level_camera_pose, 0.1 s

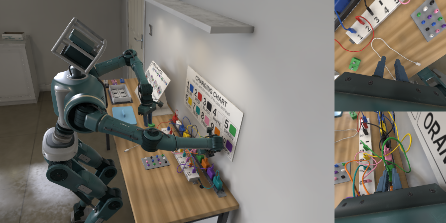R 237 832 1079, -15 74 66, 95 -8 31, 11. L -60 787 1259, 9 99 -6, -57 0 -82, 26. Base. Camera 910, 3 49 87, 100 -6 0
R559708520485574566595492531011 L485697565509599494443500418026 B500500500

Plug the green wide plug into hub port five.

R559709520485574566595492531000
